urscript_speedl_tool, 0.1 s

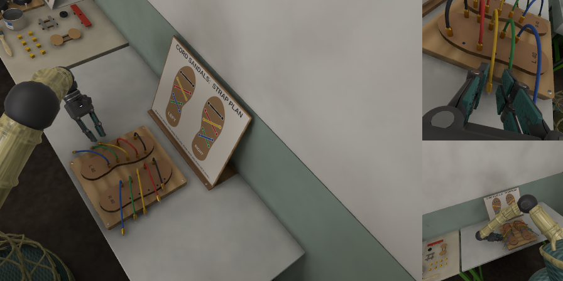R -328 1151 793, 51 67 -54, -73 1 -68, 24. Base. Camera 1206, 7 82 57, 100 -8 0

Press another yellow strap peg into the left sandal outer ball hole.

speedl(in_tool([0.006, -0.005, 0.078, -0.07, 0.00, 0.06]), a=5)
rq_move(199)
set_base([0.000, 0.000, 0.00])
